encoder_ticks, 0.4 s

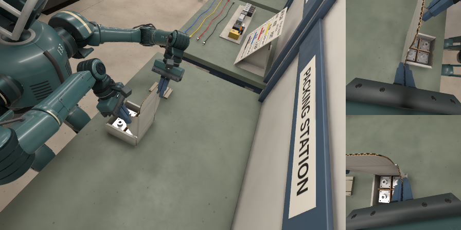R joints 113 22 -92 119 -98 85 91, 413 -10 151, 50 8 -86, 13 -99 -1, 2. L joints 78 46 -54 97 -74 97 -41, 463 157 155, -4 -49 -87, -100 8 0, 2. Torso joints 254. Base. Camera 630 -414 747, -11 64 -76, 92 35 16
3338,2297,1001,3404,927,3013,3085,2,2938,2568,1439,3149,1204,3152,1585,2,254,0,0,2048

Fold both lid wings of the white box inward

3333,2300,1006,3403,928,3012,3074,19,2938,2567,1439,3147,1206,3153,1586,0,254,0,0,2048
